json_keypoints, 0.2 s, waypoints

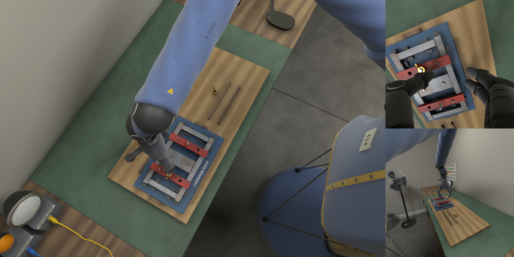R 705 112 73, 0 0 -100, 82 -57 0, 72, tips 0 -47 176, 15 47 178, -15 47 178. Base. Camera 470 321 992, 16 -33 -93, -95 -32 -5
{"arm": {"points": [705.2, 112.5, 193.5, 667.2, 138.1, 73.5, 742.5, 85.9, 73.5], "thumb": [0.0, -47.0, 176.4], "index": [15.2, 47.1, 178.2], "middle": [-15.2, 47.0, 178.0]}, "base": [0.0, 0.0, 0.000]}

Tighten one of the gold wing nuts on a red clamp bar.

{"arm": {"points": [671.2, 127.8, 194.0, 636.0, 156.4, 73.7, 708.6, 99.8, 74.2], "thumb": [0.0, -48.1, 176.3], "index": [15.2, 47.4, 178.2], "middle": [-15.2, 47.3, 178.0]}, "base": [-0.1, 0.0, 0.000]}
